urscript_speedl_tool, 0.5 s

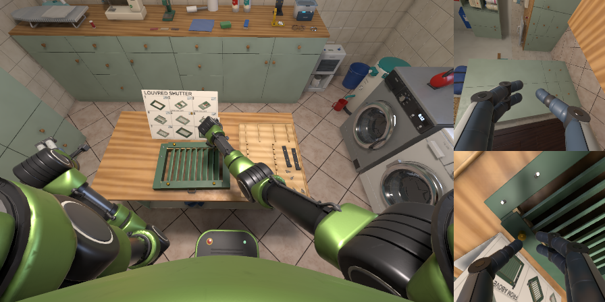R -77 844 536, -14 99 1, -48 -6 -88, 20, tips 0 -19 146, 12 18 146, -12 18 146. L -582 509 302, -71 26 66, 16 96 -21, 20, tips 0 19 146, 12 -18 147, -12 -18 147. Base. Camera 931, 0 87 49, 100 0 0

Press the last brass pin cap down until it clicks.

speedl(in_tool([0.003, 0.007, 0.018, 0.08, 0.15, -0.02]), a=5) # right
rq_move(215) # right
set_thumb([0.000, 0.000, 0.000]) # right
set_index([0.000, 0.000, 0.000]) # right
set_middle([0.000, 0.000, 0.000]) # right
speedl(in_tool([0.000, 0.000, -0.001, 0.00, 0.00, 0.00]), a=5) # left
rq_move(215) # left
set_thumb([0.000, 0.000, 0.000]) # left
set_index([0.000, 0.000, 0.000]) # left
set_middle([0.000, 0.000, 0.000]) # left
set_base([0.000, 0.000, 0.000])
